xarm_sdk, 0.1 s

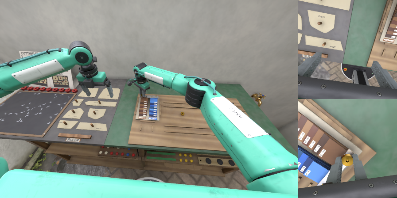R 711 100 893, 0 0 -100, 65 76 0, 23. L 509 286 1073, 0 0 -100, 0 -100 0, 110. Base. Camera 136 9 1449, 69 5 -72, 7 -100 0
right.set_servo_cartesian([710.5, 100.0, 893.0, 180.0, -0.1, 139.1])
right.set_gripper_position(180)
left.set_servo_cartesian([508.9, 286.3, 1072.8, 179.9, 0.1, 0.0])
left.set_gripper_position(850)
base.move(0.0, 0.0, 0.0)

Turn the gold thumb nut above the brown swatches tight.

right.set_servo_cartesian([710.2, 99.2, 892.7, 179.8, 0.1, 110.5])
right.set_gripper_position(96)
left.set_servo_cartesian([508.8, 286.2, 1073.0, 180.0, 0.1, 0.0])
base.move(0.2, 0.2, 0.0)
